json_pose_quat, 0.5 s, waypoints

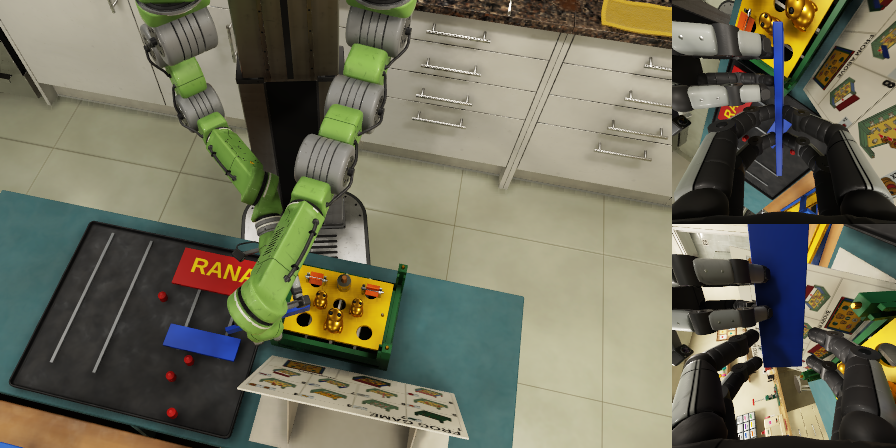R 547 -2 214, 93 24 -28, -27 -7 -96, 54, tips 18 -35 146, 18 35 147, -18 35 146, -18 -35 146. L 594 -53 230, -27 -7 -96, 93 24 -28, 1, tips 19 3 144, 18 -14 145, -18 -14 145, -18 3 145. Base. Camera 1045 76 1363, -51 2 -86, 4 100 0
{"right": {"position": [0.547, -0.002, 0.214], "rotation": [0.474, -0.632, 0.491, -0.367], "gripper": 0.054, "thumb": [0.018, -0.035, 0.146], "index": [0.018, 0.035, 0.147], "middle": [-0.018, 0.035, 0.146], "ring": [-0.018, -0.035, 0.146]}, "left": {"position": [0.594, -0.053, 0.230], "rotation": [0.086, -0.606, -0.783, 0.110], "gripper": 0.001, "thumb": [0.019, 0.003, 0.144], "index": [0.018, -0.014, 0.145], "middle": [-0.018, -0.014, 0.145], "ring": [-0.018, 0.003, 0.145]}, "base": [0.000, 0.000, 0.000]}

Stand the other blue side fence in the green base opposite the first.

{"right": {"position": [0.514, -0.071, 0.164], "rotation": [0.433, -0.588, 0.548, -0.407], "gripper": 0.058, "thumb": [0.018, -0.036, 0.147], "index": [0.018, 0.037, 0.147], "middle": [-0.018, 0.037, 0.147], "ring": [-0.018, -0.037, 0.147]}, "left": {"position": [0.596, -0.013, 0.260], "rotation": [0.081, -0.541, -0.832, 0.092], "gripper": 0.000, "thumb": [0.018, -0.021, 0.127], "index": [0.018, 0.026, 0.119], "middle": [-0.018, 0.026, 0.118], "ring": [-0.018, -0.035, 0.114]}, "base": [0.000, 0.001, 0.000]}
